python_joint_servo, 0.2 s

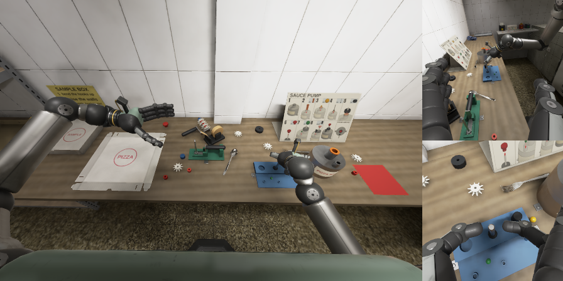R joints -11 31 -7 129 12 -75 120, 527 -348 989, 68 -26 -69, -32 -95 4, 27, tips 0 -23 129, 23 100 131, 0 21 131, -23 102 129. L joints 38 59 -26 101 -64 51 124, 493 171 1218, -7 -99 -14, -98 9 -15, 126, tips 0 76 145, 23 -74 147, 0 -74 147, -23 -74 147. Torso joints 836. Base. Camera 132 2 1559, 65 1 -76, 1 -100 0
right.servo_j([-0.192, 0.533, -0.130, 2.247, 0.205, -1.316, 2.088])
right.gripper.move(0.027)
right.move_thumb(0.000, -0.023, 0.129)
right.move_index(0.023, 0.100, 0.131)
right.move_middle(0.000, 0.021, 0.131)
right.move_ring(-0.023, 0.102, 0.129)
left.servo_j([0.670, 1.034, -0.456, 1.756, -1.124, 0.891, 2.166])
left.gripper.move(0.126)
left.move_thumb(0.000, 0.076, 0.145)
left.move_index(0.023, -0.074, 0.147)
left.move_middle(0.000, -0.074, 0.147)
left.move_ring(-0.023, -0.074, 0.147)
torso.move(0.836)
base.move(0.000, 0.000, 0.000)

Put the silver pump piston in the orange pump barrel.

right.servo_j([-0.199, 0.557, -0.161, 2.224, 0.233, -1.282, 2.102])
right.move_index(0.023, 0.103, 0.128)
